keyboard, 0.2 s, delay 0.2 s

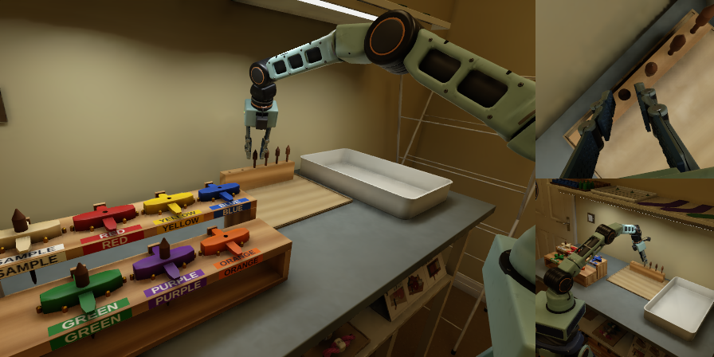R -21 274 953, -6 91 40, 99 0 15, 32. Base. Camera 409, 3 36 93, 100 -7 0

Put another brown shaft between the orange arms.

> x32
